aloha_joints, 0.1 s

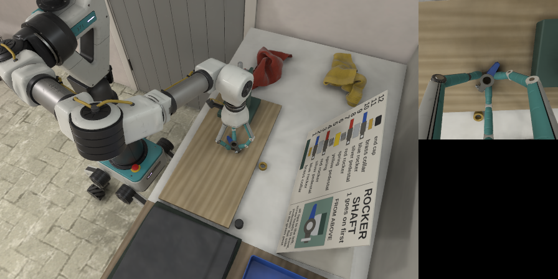R joints 104 15 -108 101 95 -73 20, 562 59 25, 0 0 -100, 43 90 0, 25, tips 0 -21 199, 14 10 199, -15 10 199. Torso joints 280. Camera 843 -463 937, -33 45 -83, 85 53 -5
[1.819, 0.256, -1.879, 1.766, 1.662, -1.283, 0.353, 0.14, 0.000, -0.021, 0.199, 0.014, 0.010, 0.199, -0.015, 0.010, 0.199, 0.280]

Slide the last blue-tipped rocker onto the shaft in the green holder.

[1.820, 0.256, -1.879, 1.766, 1.663, -1.283, 0.352, 0.06, 0.000, -0.012, 0.197, 0.007, 0.003, 0.196, -0.007, 0.002, 0.196, 0.280]
